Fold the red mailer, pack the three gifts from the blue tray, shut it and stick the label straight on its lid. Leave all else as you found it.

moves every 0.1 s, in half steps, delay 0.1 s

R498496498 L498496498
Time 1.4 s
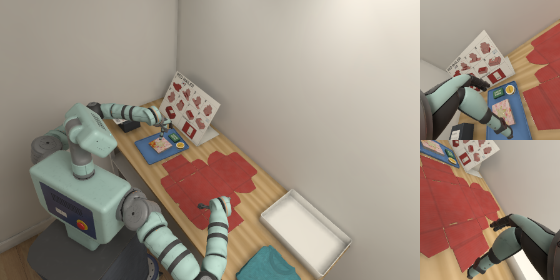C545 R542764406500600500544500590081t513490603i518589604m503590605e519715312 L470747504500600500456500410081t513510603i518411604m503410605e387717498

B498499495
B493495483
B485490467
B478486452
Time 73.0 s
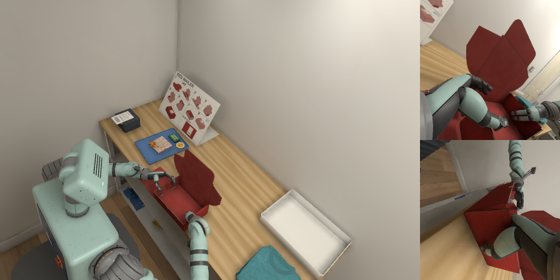C545 R515798411537586535433498574007t511529603i518548604m504550604e516770308 L478782447560508421420500440061t513497604i518424606m504423605e361777457

R504516496t500498500i500502500m500503500
R504520496t500494500i500507500m500506500
R504522498t501491501i500512501m500508501
R506522497i500510501m500507501
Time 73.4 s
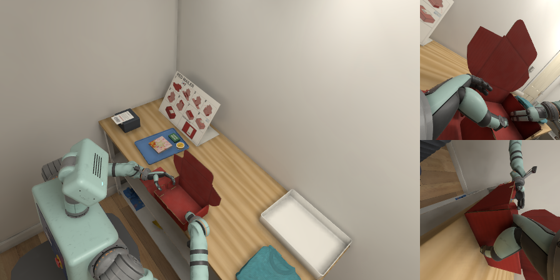C545 R515799411536587534433498575016t511525603i518553604m504554604e516770308 L478782447560508420420500440060t513497604i518424606m503424605e361777457

Rt502494501 Lm498499499
R506520497m500502501 L502500500m499499499
hold
Lm499499500
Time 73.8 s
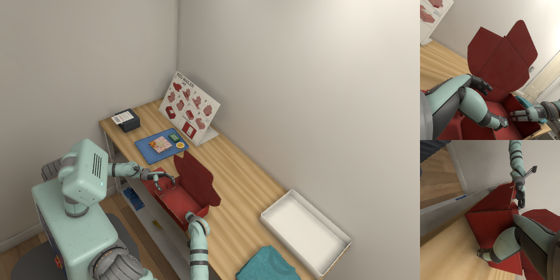C545 R515799411536587534433498575030t513518605i518561605m504560605e516769309 L478782447560508420420500440061t513497604i518424606m503424605e361777457

Rm500501500
hold
hold
L500496502
L499490506500500502500m500499501
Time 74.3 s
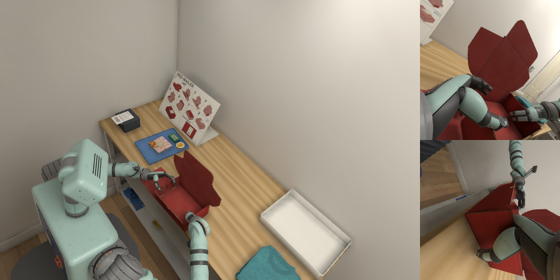C545 R515799411536587534433499575031t513518605i518561605m504561605e516770309 L478782447560508420420500440061t513497604i518424606m503424605e361777457

L492486521507498507500
L486488536516494514500
L482504542522490520500m501501500e482404576
L486520536526490521500e499376587
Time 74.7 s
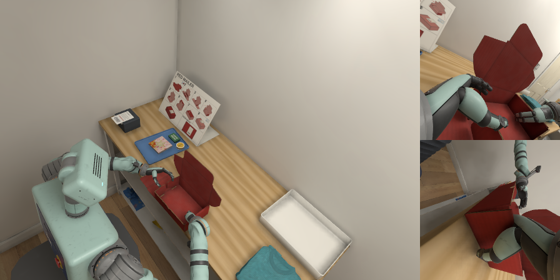C545 R515799411536587534433498575031t513518605i518561605m504561605e516770309 L475781453562519423422499437061t513497604i518424606m503423606e359770464

L494530517524492520500e533360587
L500538502520492518500e560372570
L508536495512494515500e559420542
L515532490503496512500m493498501e546470519
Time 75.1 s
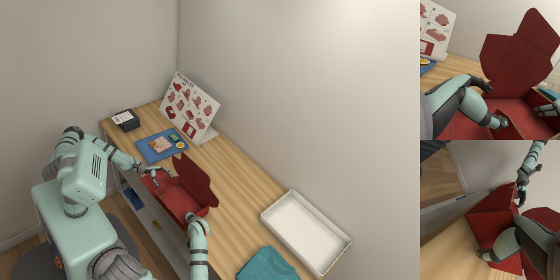C545 R515799411536587534433499575031t513518605i518561605m504561605e516770309 L474786456564538433427503432061t513497604i519424606m511424604e364742482

L522528482m490499501e537496508
L526526479i498500500m488500501
L522524482m487500501
Lm486500501
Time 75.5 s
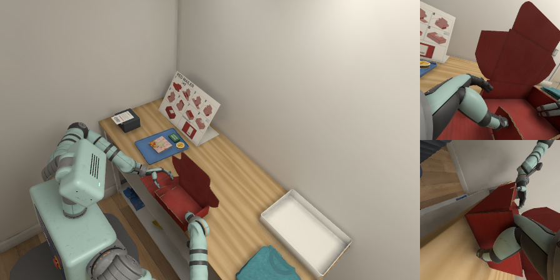C545 R515799411536587534433499575031t513518605i518561605m504561605e516769309 L476787454565540436429505430061t513497604i521424606m512424604e370737484

L510522499m485500501
L501520510
L494518517m484500501
L490516519m484501501
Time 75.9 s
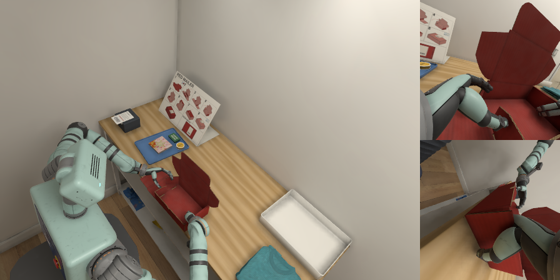C545 R515799411536587533434499575031t513518605i518561605m504561605e516770309 L475786455565541436428505430062t513497604i520424606m511422604e369737484

L493516513i498500499m484505501
Li499500500m490505501
hold
R506518495 Lm505499500
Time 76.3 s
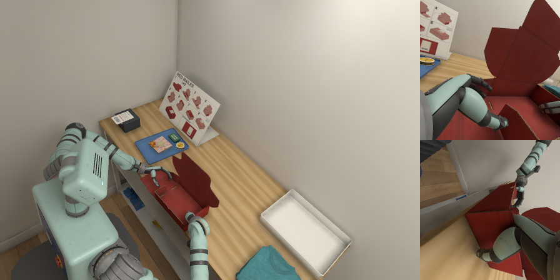C545 R515799411536587534433499575031t513518605i518561605m504561605e516770308 L473789458563541434428500431060t513497604i518424605m494425606e366738483

Lm509498499
L502498498
hold
Lt500498500m502501500
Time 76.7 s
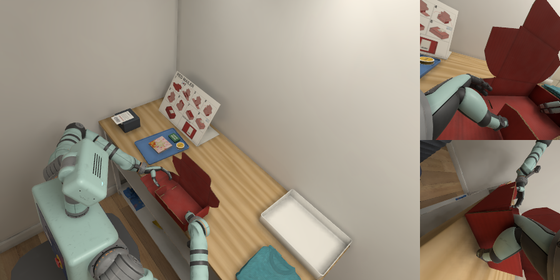C545 R515799411536587534433498575031t513518605i518561605m504561605e516770308 L473788457563540433427499431061t513497604i518424606m502424605e366738483

R506516497 L498500496506500497500t500492500i500505500m501507500
R506510497 L489502493512500495500t500487500i500511500m501512500
R506500497502500498500 L476504486519498488500t500488500m500512500
R504486498500500502500 L464508482528498481500t500489500i500511500m500512500
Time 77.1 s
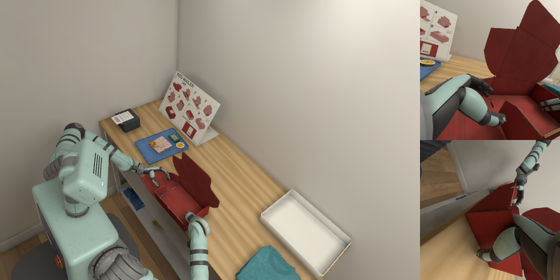C545 R516799411536587534433499575031t513518605i518561605m504561605e516769308 L471789457564542436428506431045t513489604i518431606m503432605e365738483

R502472500493498509500 L454510479534498478500t500490500i500512500m500512500
R502460502486498516500 L449510477538498478500t500491500i500513500m500512500
R500454502480498522500 L447510477538498476500t500490500i500513500m500511500
R502452502476498525500 L450512479538498476500t500490500i500507500m500505500
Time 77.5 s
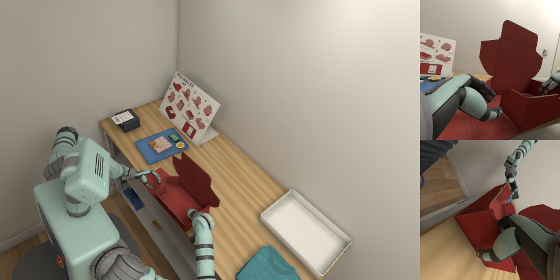C545 R516793411528592527433499574031t513518605i518561605m504561605e521764311 L462791453573547450432535435019t513478605i518445606m503447605e356742479

R502454504473496527500e533454547 L450514479538498476500t500500499i500503499m500501500
R502456504473496527500 L450514479538498476500t500495498i499506498m500504499
R493458513476498525500 L449514477538498476500t500498500i500502500m500502500
R480466522480500520500 L451516477540498476500t500495499i500503499m500502499
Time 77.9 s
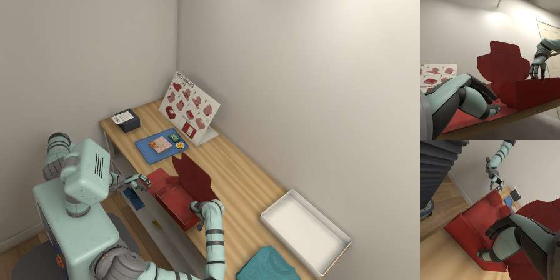C545 R516783412509599508431500573031t513518605i518561605m504561605e528754320 L451795450582546465443564449007t513472603i517452605m503452605e348747474

R462488536487500513500 L456522482540498476500t501491498i500505498m500502499
R447512550495500507500 L463528488538498476500t500502500i500499500m501500500
R449540548 L475536493538498476500t500502501i500498501
R459564534 L484546498540498476500t500498500i500502500m500501500
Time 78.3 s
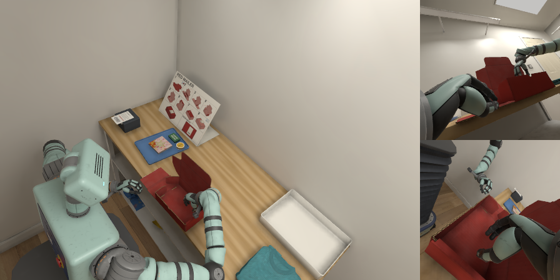C545 R507783421500600500431500573031t513518605i518561605m504561605e529750333 L442800447590538479457585470001t513467603i518454604m504453605e343754468

R474568521 L490548501538498476500t501490497i499507498m500503499
R487560507 L496546502534498478500t499501501i500498501m500499501
R496544500 L507538513528498483500i500496501
R500530498 L523526524521498490500m500498501e540530498
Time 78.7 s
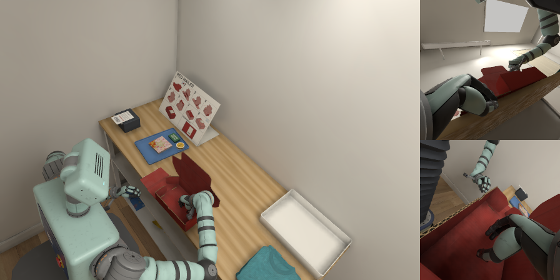C545 R502797425500600500431500573031t513518605i518561605m504561605e524759338 L441810448596526490474596495000t513466603i517454605m504454605e345766461

R500518498 L531512531512498495500
R500512498 L533502531
L525500524
L513498513
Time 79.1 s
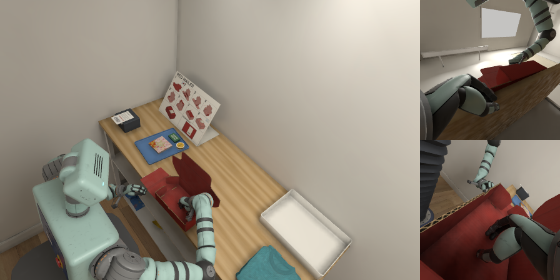C545 R502800425500600500431500573031t513517605i518561605m504561605e523760338 L447813455597522492478598502004t512469605i517452605m504452605e353770461

Rt500501500 L506498503
L502498500
hold
hold
Rt500502500m499500501 L489498487
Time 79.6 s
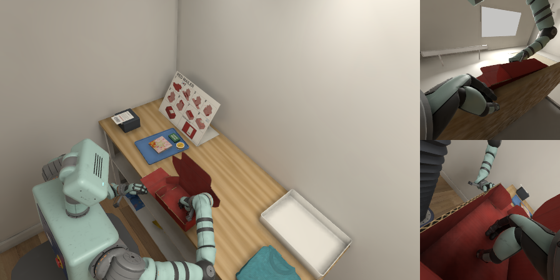C545 R502800425500600500431500573031t513517604i518560605m504561605e523760338 L448813456597523493477597502004t512469605i517452605m504452605e355771462

L475494476500502502500
L469476469502506504500
L468456467503512506500
Ri500502501 L484430478505522510500
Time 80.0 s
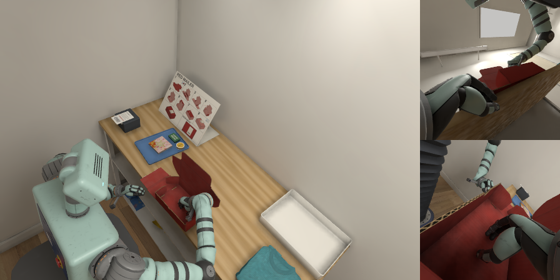C545 R502800425500600500431500573031t513517604i518560605m503561605e523761338 L444811452597524491476597503004t512469605i517452605m504452605e350768462

Rt500503500 L502410496507530513500
L524412518508534515500
R502514496 L544426536508536517500
Rm500501500 L564448556510536517500
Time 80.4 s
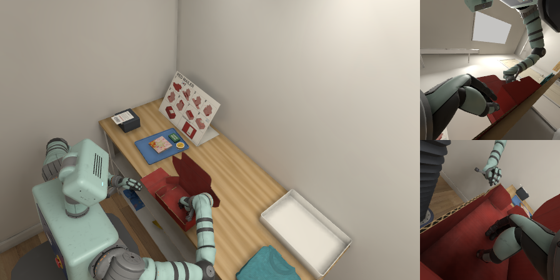C545 R502800425500600500431500573031t512517605i518560605m503561605e523761338 L443795450590535474468594513004t512469605i517452605m504452605e347750472

L578468570510536517500e585462547
Rt500504500i500503500 L586482574508536517500e605480539
L591492567508534517500e618494528
L594504553510534517500
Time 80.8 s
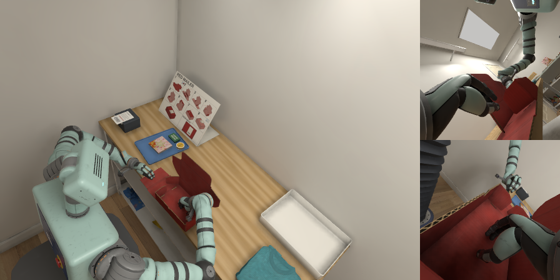C545 R502800425500600500431500573031t513517605i518560605m503561605e523761338 L458788464574548453462588529004t512469605i517452605m504452605e364741482

L590514535510532517500
L571516505508522515500
L548514475507512511500
L526508459505498506500
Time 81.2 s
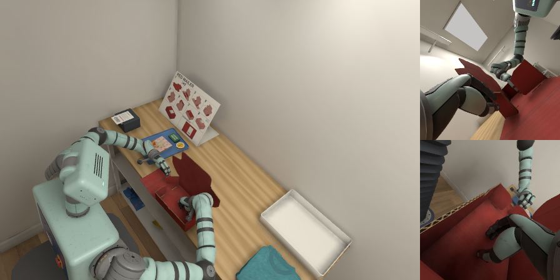C545 R502800425501600500431500573031t513517605i518561605m503561605e523760338 L476791471556559441460581543004t512469605i517452605m504452605e391743483

Ri500502501 L511502453502486502500
L505498453500482500500
L508498457500484500500
Rm501500500 L511498467500490500500
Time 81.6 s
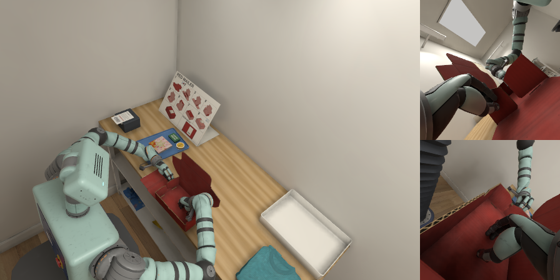C545 R502800425501600500431500573031t512517605i518561605m503561605e523760337 L480792462557562446455579542004t512469605i517452605m504452605e388743484

Rt501504499 L508498481500494500500
L495496494
Ri501502500 L483492506
Rm499500500 L475488513
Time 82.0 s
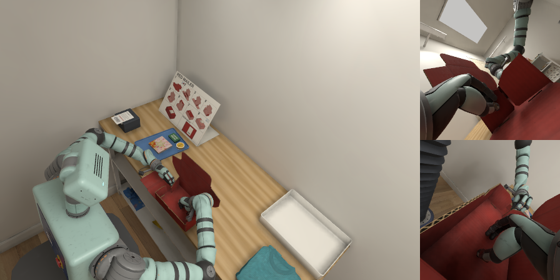C545 R502800425500600500431500573031t513518604i518561605m504561605e523761337 L481792457560562450452579540004t512469605i517452605m504453605e385744483

L473488513
L481492508
L490494505
Rt500502500i500502501
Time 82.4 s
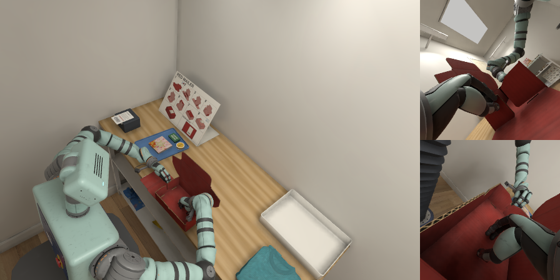C545 R502800425500600500431500573030t513518604i518561605m503561605e523761337 L476790460560562450452579539004t512469605i517452605m504453605e381742484

hold
hold
L506502501500502500500
Ri500503501 L514506503500504500500
